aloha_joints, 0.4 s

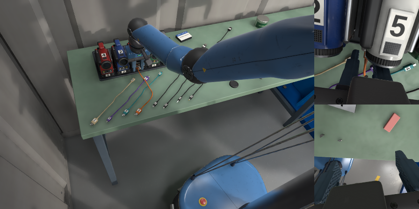R joints 44 -4 117 0 -114 -44, 310 -438 141, 0 0 -100, 0 -100 0, 94. L joints 2 34 49 2 -76 -17, 654 224 58, 13 -3 -99, -26 -97 0, 26. Torso joints 830. Base. Camera 31 575 782, 46 -35 -82, -55 -83 5
[0.030, 0.596, 0.854, 0.040, -1.319, -0.295, 0.28, 0.769, -0.063, 2.050, -0.001, -1.987, -0.770, 1.00, 0.830, 0.000, 0.000, 0.000]

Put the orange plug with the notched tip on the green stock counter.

[0.029, 0.613, 0.807, 0.040, -1.286, -0.296, 0.28, 0.769, -0.062, 2.050, -0.001, -1.987, -0.770, 1.00, 0.830, 0.000, 0.000, -0.001]
